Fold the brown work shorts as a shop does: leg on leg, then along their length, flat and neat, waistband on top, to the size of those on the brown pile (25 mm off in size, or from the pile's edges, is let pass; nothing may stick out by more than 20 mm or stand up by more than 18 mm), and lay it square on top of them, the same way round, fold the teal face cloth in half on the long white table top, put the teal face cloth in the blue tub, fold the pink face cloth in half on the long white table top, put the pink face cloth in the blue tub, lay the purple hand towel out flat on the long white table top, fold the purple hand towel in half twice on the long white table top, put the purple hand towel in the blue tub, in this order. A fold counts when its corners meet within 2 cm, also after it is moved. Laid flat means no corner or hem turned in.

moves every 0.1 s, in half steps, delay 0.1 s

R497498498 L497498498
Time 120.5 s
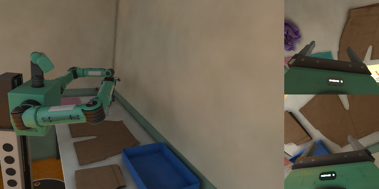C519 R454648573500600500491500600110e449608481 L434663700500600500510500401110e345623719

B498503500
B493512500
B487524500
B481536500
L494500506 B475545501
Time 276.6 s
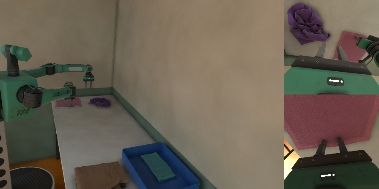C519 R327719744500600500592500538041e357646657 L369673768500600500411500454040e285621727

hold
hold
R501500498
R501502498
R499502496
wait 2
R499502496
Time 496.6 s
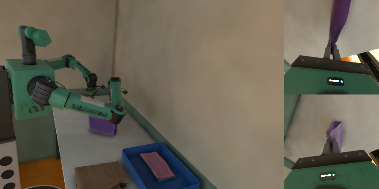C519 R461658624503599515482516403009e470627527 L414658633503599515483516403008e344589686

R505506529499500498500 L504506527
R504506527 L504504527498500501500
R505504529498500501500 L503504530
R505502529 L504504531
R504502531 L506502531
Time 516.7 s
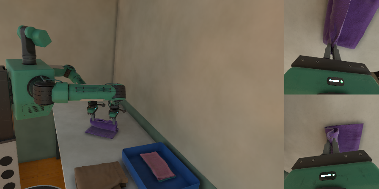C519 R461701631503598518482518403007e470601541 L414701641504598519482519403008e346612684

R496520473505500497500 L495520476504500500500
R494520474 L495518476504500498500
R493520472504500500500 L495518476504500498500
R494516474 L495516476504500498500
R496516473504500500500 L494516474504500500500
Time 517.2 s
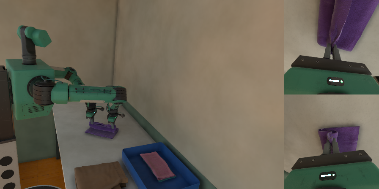C519 R459707625504598522483522404007e472602536 L413706635504598522483522404008e349616681

R495516471 L495516476504500500500
R493516470502500499500 L495514476504500498500
R493514472502500499500 L494512478504500498500
R494512474504500498500e505502487 L492512479e516508488
R495510476 L495512480502500499500
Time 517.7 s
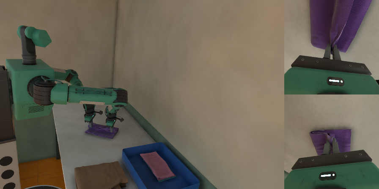C519 R458712617505597524482525405007e474604531 L412711629504597525483525405008e353620678

R495508480 L498508486502500499500
R496506486 L496504491
R497502493 L497500495
hold
L497500499502500499500
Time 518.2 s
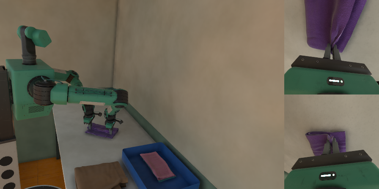C519 R458713615505597525483525405007e475604529 L412712627505597525483526405008e355621676

hold
L499498498
hold
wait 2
R497498499503500501500
R498498496504500500500
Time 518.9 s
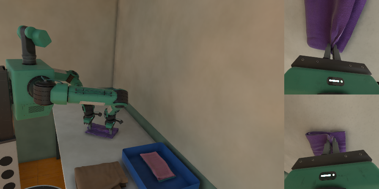C519 R458713615505597525482526405007e475604529 L412712627505597526483526405008e355621676

R497498495506498499500
R497498493508498498500 L498498496
R497496493510500498500
R497496493511500499500e506516475 L498498496
R497496493511500499500e506522471
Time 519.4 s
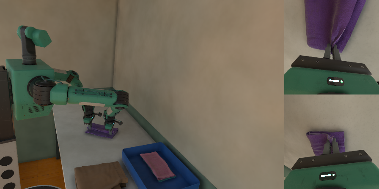C519 R458713613506594532483533407007e477605524 L412712627505597526483526405008e355621676

R497498493508500498500e504526471 L498496496
R497496495506500499500
R498496496506500499500
R497498499
hold
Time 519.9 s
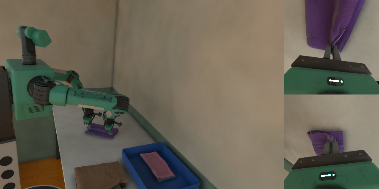C519 R457712612506592538484538409007e477609519 L412712626505597526483526405008e355621676

hold
R501496502496500500500 L498498501
R501494506491500500500 L499496503
R500492509489500501500 L498494505
R499494507487500502500 L498494505
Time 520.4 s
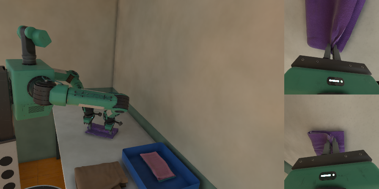C519 R458712613506594532483533407007e477607522 L412712627505597526483526405008e355621677

R500494509489500501500 L499494503
R499492507489500501513 L499494503498500501512
R499494498487500502500 L498496496495500503500
R498496490486500502525 L498496490490500502530
R496498482484500503500 L496498482486500502500
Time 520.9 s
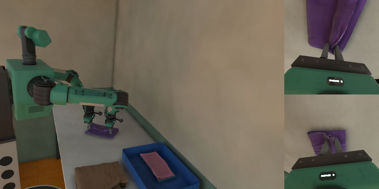C519 R458711614504598521483522404040e475605528 L412711627504598521482522404039e354620677

R494496478483500501520 L494496478482498504520
R493494477481500502500 L494494478482498504500
R495492480484500503500 L495492480484500503500
R497494488490500502500e496494511 L496494486489502501500
L497498495496500500500
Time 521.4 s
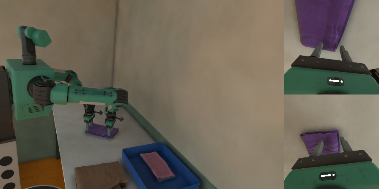C519 R457710609501600507482507402060e475603530 L411710622501600507482507402059e350621679

hold
R498500496
R498498496500500500471 L499498498500500500471
R495494498 L497494499
R491490500497500499500 L497492499
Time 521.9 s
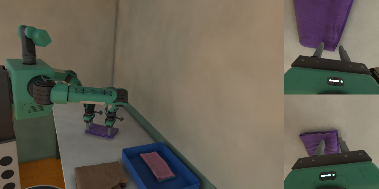C519 R457710609501600507482507402031e475602531 L411709622501600506482506402031e350621679

R487486502 L497488499497500499500
R485484501498500501476 L496488497497500499476
R480486500496502502500 L496488497497500499500
R478488501496502500500 L498490496496502502500
R476492505496500500500 L498494496
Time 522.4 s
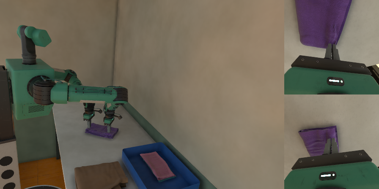C519 R452706610501600504481504402003e474601533 L411707621501600504482504402003e349620680

R474496506 L496498497498500501500
R473500504498500501500 L495500498497500499500
R473498504 L495500498497500499500
R471498505498500501500 L496500497498500501500
R473498504 L496502497498500501500
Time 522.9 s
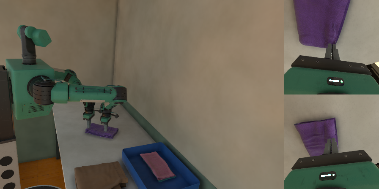C519 R445706611500600501482501402003e472601537 L410707621500600502482502402003e348620680

R475498503498500501500
R477498502 L497502499498500501500
R480504500 L497506499
R485510501 L499512498
R487514500 L499518498
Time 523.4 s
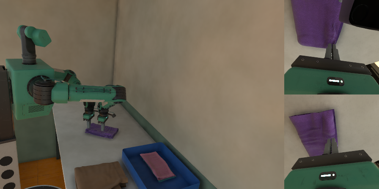C519 R440707612500600500482500402003e471602540 L410709621500600500482500402003e348622680

R487518502 L499522498
R491516500 L499520498e505508496
R495510498 L499514498e504504498
R497504499e495502509 Le502502499
hold
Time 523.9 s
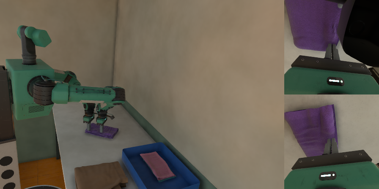C519 R438711613500600500482500402003e470605542 L410714621500600500482500402003e348623679

hold
hold
L499500498
L499502498
L499504498
L499506498
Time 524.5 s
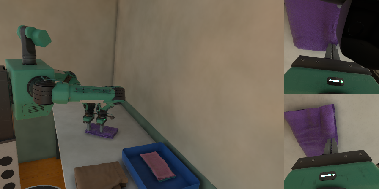C519 R438711613500600500482500402003e469604542 L410714621500600500482500402003e348624679

L499506498
L499504498
L497504499
L497504499
L499504498
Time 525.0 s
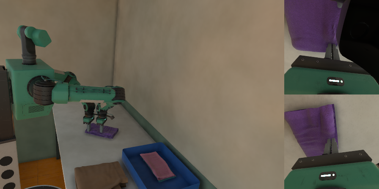C519 R438711613500600500482500402003e469604542 L410716621500600500482500402003e348625679

hold
hold
hold
R501508497498500501500
R503516496 L499502498
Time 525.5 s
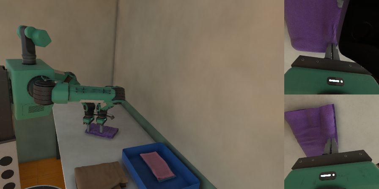C519 R438712613500600500482500402003e469605542 L410716621500600501482500402003e348625679

R503520496
R504518498 L499504498
R502510499
R499502498
R499500498
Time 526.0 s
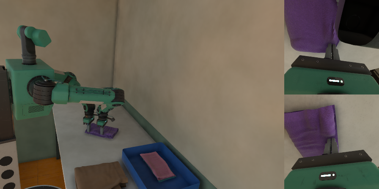C519 R439716612500600500482499402003e469607542 L410717621500600501482501402003e348625678

L499504498
hold
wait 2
R504500498 L497504499
R509500496
R515500495
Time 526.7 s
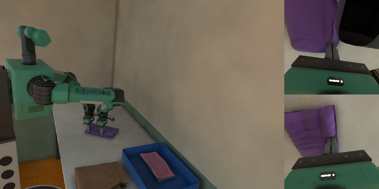C519 R440716612500600500482500402003e469608542 L410717621500600501482501402003e348626678

R522500494499500498500
R523500493
R526500494
R528500493 L499504498
R526500494
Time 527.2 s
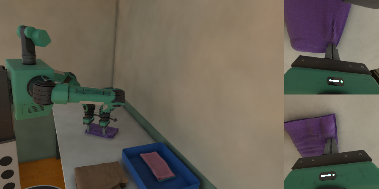C519 R446716611500600499482499402003e470607539 L410717621500600501482501402003e348626678

R525500493 L497504499
R525500493
R526500494
R526500494502498499500
R525500493
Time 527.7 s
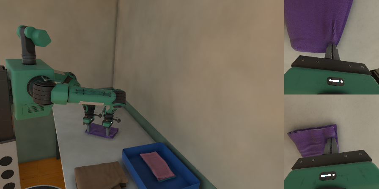C519 R452716610500600499482499402003e472607537 L410717621500600501482501402003e348626678

R525500493
R524500495
R522500496
R518500496
R511500495
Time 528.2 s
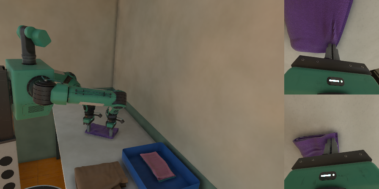C519 R459716609500600500483500402003e473608533 L410717621500600501482501402003e348626678

R505500497
hold
hold
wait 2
R499496498 L497500499
R499490498 L497494499
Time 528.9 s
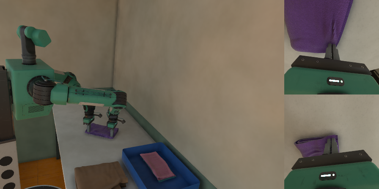C519 R460716608500600500483500402003e473607533 L410717621500600501482501402003e348625678

R499482498 L498486501498498501500
R498476501499502498527 L498478501497498499527
R496474502 L496472502
R495474504500500500500 L497472504
R497476508 L500474509
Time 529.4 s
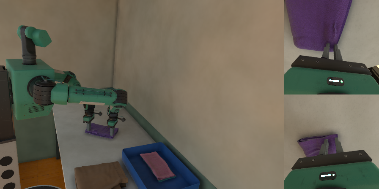C519 R460711609501600500482500402030e474604532 L410712621500600499482499402030e347623680

R499478512 L504476514
R499480516 L506478517
R500482518 L506480517
R501486515 L505486515
R499492512 L503490512
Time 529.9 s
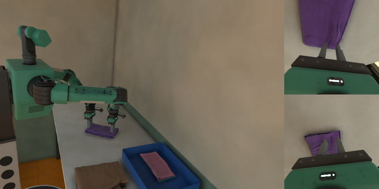C519 R460706613501600500482500402030e473602535 L411706626500600499482499402030e345619682

R498496505
hold
R499498498
hold
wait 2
B501504500
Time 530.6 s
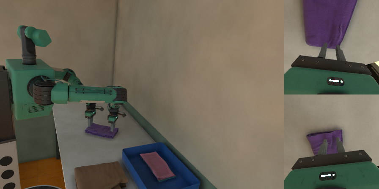C519 R460705614501600500482500402030e473602535 L412705627500600499482499402030e345619682

B503515500
B506530500
B509543500
B510551500
B511554500
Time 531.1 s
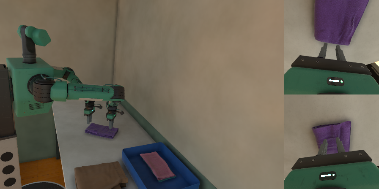C519 R452705630500600500482500402030e465602552 L404706643500600499483499402030e336619698

B510551500
B509543500
B506531500
B503515501
hold
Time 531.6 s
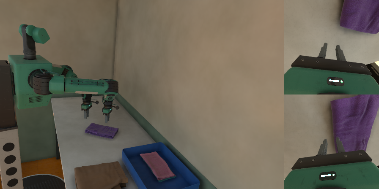C519 R443705649501600499482499402030e456602569 L394706662501600499482499402030e328619716

hold
hold
hold
hold
hold
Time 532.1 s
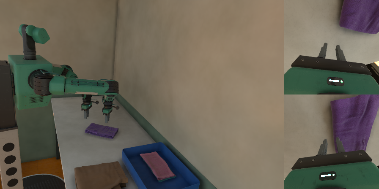C519 R443705648501600500482500402030e456602569 L394705661500600499483499402030e327619716

hold
hold
R506500493498500501524 L507500492498500501524
R513502490496500500500 L515500489496500500500
R523504483492500502500 L525502482492500502500
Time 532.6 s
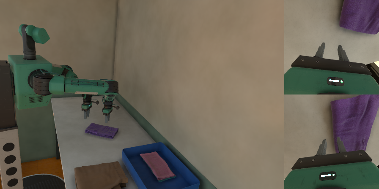C519 R445705647500600498482498402055e456602569 L396706660500600498483498402054e329620715

R531504477490500502500 L533502476490500502500
R536504474488500503500 L539502471487500501500
R538506473486500502500 L541504470486500502500
R538506473486500502500 L543504469486502502500
R538506473486500502500 L543502469487502501500
